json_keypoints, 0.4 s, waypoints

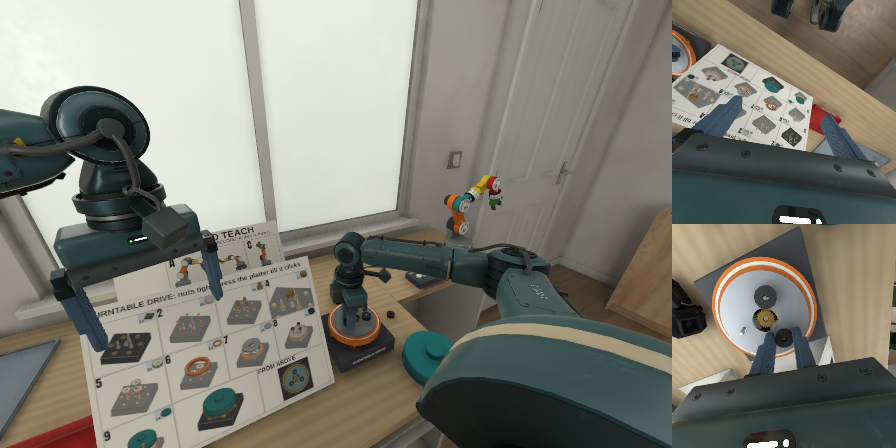R 428 -407 95, 0 1 -100, -91 42 0, 24. L 412 -65 356, 0 0 -100, 0 100 0, 110. Base. Camera 97 -62 574, 68 -62 -40, -67 -74 0
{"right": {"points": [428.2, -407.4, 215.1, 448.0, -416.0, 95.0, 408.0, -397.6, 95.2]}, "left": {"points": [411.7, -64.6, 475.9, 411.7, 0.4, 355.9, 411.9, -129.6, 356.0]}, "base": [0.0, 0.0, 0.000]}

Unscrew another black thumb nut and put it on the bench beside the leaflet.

{"right": {"points": [428.3, -408.3, 215.7, 446.6, -400.8, 95.8, 409.7, -413.5, 95.7]}, "left": {"points": [411.8, -64.7, 475.9, 411.7, 0.3, 355.9, 411.9, -129.7, 355.9]}}
